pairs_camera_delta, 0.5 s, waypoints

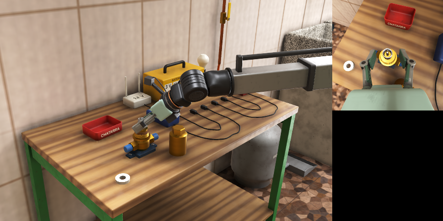R -76 42 1099, -67 49 55, 41 -38 83, 60. Camera 602, 2 -91 -42

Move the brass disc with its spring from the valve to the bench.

position x=+0 y=-3 z=-1 grip=-34
